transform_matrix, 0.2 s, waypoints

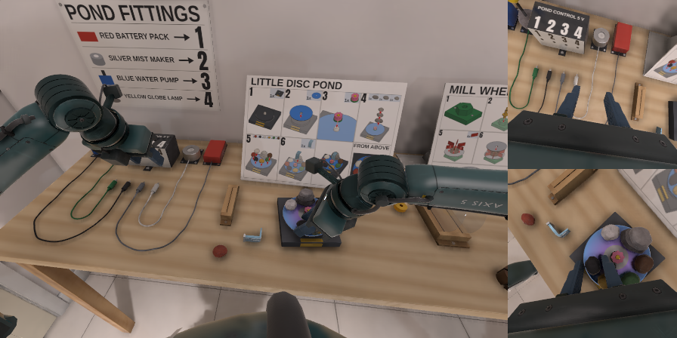R 411 -68 52, 20 40 -89, 90 -43 0, 34. L 474 300 154, 50 0 -87, -1 -100 0, 45. Base. Camera 113 10 467, 75 9 -66, 12 -99 0
right matrix: 0.383 0.903 0.196 0.411 0.807 -0.430 0.404 -0.068 0.449 0.004 -0.893 0.052; gripper: 0.034
left matrix: 0.868 -0.006 0.496 0.474 -0.005 -1.000 -0.003 0.300 0.496 0.000 -0.868 0.154; gripper: 0.045
base: 0.000 0.000 0.000

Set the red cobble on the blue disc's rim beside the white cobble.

right matrix: 0.383 0.903 0.196 0.410 0.808 -0.430 0.403 -0.067 0.449 0.004 -0.894 0.074
